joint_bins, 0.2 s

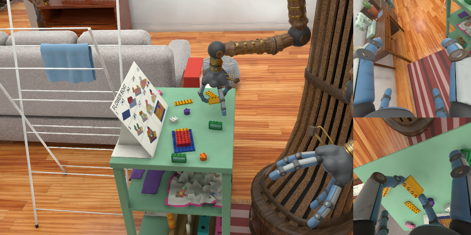R joints 7 -19 3 115 -7 -96 -3, 365 -351 834, -2 -13 -99, 99 -15 0, 59, tips 0 -40 178, 126 0 172, 0 39 178, -127 0 172. L joints 20 3 28 109 43 -90 36, 589 492 1042, 71 -27 -65, -29 -95 8, 195, tips 0 110 179, 110 0 179, 0 -110 179, -110 0 179. Torso joints 566. Base. Camera 1195 1073 1869, -33 -75 -57, -90 44 -7

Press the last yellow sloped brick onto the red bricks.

124 142 117 119 124 121 142 58 128 128 128 125 128 130 128 128 128 132 128 130 128 128 128 128 128 128 128 255 128 128 128 128 128 128 128 128 128 128 128 128 128 128 128 128
